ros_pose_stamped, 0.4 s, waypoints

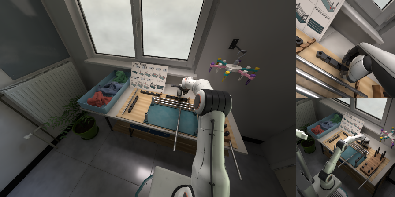R 846 98 49, 0 0 -100, 100 2 0, 33, tips 21 39 176, 33 94 178, 9 94 178, -14 57 94, -31 55 84. Base. Camera 22 181 731, 70 21 -68, 29 -96 0
pose: {position: {x: 0.8463, y: 0.0983, z: 0.0494}, orientation: {x: -0.702, y: -0.713, z: 0.003, w: 0.000}}
gripper: {position: 0.0332}
thumb: {thumb_x: 0.0212, thumb_y: 0.0395, thumb_z: 0.1762}
index: {index_x: 0.0335, index_y: 0.0939, index_z: 0.1775}
middle: {middle_x: 0.0093, middle_y: 0.0942, middle_z: 0.1782}
ring: {ring_x: -0.0139, ring_y: 0.0568, ring_z: 0.0938}
little: {little_x: -0.0306, little_y: 0.0552, little_z: 0.0842}
base: {forward: 0.0000, left: 0.0000, turn_left: 0.000}

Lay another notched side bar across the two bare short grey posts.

pose: {position: {x: 0.8463, y: 0.0983, z: 0.0334}, orientation: {x: -0.702, y: -0.713, z: 0.002, w: -0.001}}
gripper: {position: 0.0330}
thumb: {thumb_x: 0.0213, thumb_y: 0.0395, thumb_z: 0.1762}
index: {index_x: 0.0334, index_y: 0.0925, index_z: 0.1775}
middle: {middle_x: 0.0093, middle_y: 0.0931, middle_z: 0.1772}
ring: {ring_x: -0.0140, ring_y: 0.0570, ring_z: 0.0934}
little: {little_x: -0.0305, little_y: 0.0558, little_z: 0.0825}
base: {forward: -0.0001, left: -0.0001, turn_left: 0.001}
